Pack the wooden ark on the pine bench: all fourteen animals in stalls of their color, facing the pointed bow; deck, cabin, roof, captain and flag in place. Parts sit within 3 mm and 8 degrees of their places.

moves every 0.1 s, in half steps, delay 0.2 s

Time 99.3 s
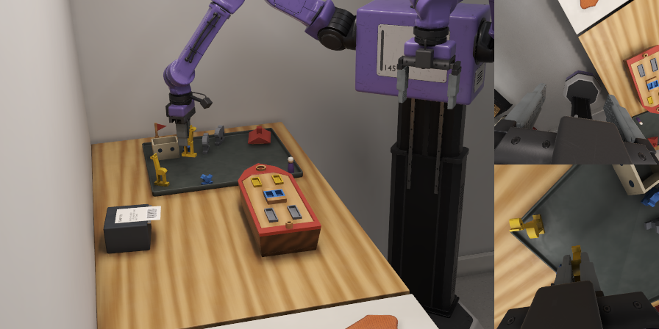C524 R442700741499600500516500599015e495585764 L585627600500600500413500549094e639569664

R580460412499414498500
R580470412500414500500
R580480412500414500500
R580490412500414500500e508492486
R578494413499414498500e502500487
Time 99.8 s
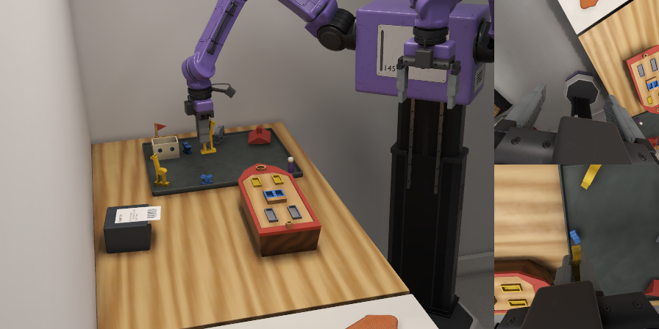C524 R458693723499600500457499590015e501577762 L585627601500600500413500549094e639569664

R578494413499414498500e498504485
R577492415499416498500e498504478
R579492414500416500500e498506473
R578494413500416500500
R581500413500414500500
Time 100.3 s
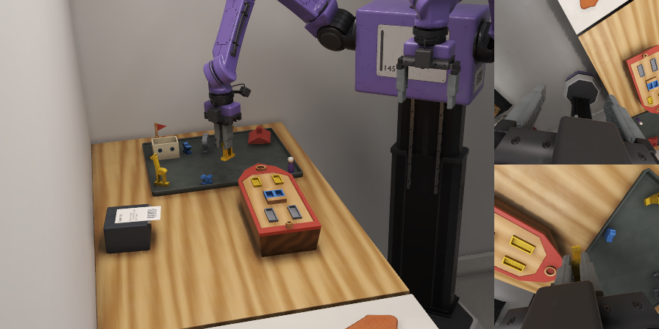C524 R474691705500600500413500549015e501577758 L585627601500600500413500549094e639569664

R578504413499416498500
R572518419499420498500
R566528427499430498500
R545526451499452498500
R526516473
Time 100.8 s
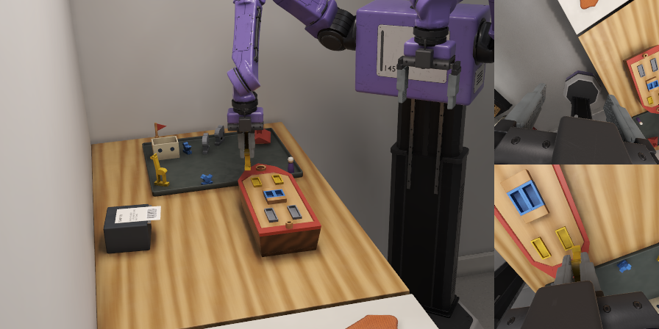C524 R490693688500600501400500493015e501581748 L585627601500600500413500549094e639569664

hold
hold
hold
hold
R500514500500500500500
